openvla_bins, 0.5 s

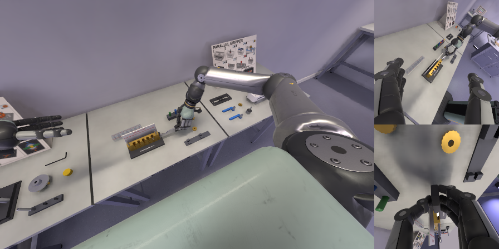R -43 8 723, -36 72 60, 46 69 -55, 8, tips 0 -15 145, 23 10 147, 0 11 147, -23 11 147. L -421 10 414, 62 -17 76, 78 18 -60, 126, tips 0 76 145, 23 -74 147, 0 -74 147, -23 -74 147. Base. Camera 653, 0 -58 -82

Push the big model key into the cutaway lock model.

75 151 112 128 128 128 0 128 128 128 128 128 128 128 128 128 128 128 128 128 128 128 128 128 128 255 128 128 128 128 128 128 128 128 128 128 128 128 128 128 128
